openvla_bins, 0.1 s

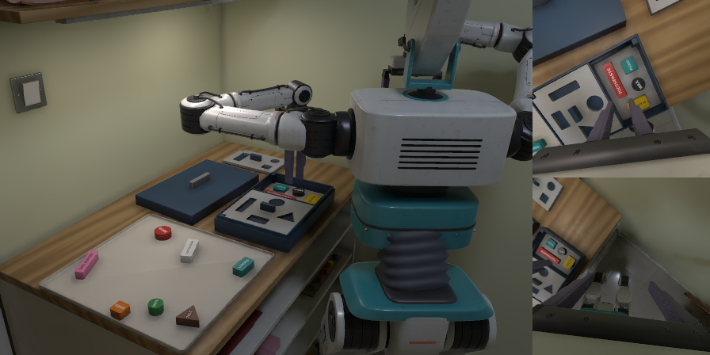R 410 -185 1427, -2 91 42, 100 1 3, 128. L 84 -1 1458, -2 90 43, 72 -29 63, 35. Base. Camera 1523, 2 -91 -42

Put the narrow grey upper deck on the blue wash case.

128 128 128 128 128 128 255 123 123 141 129 124 129 69 128 128 128
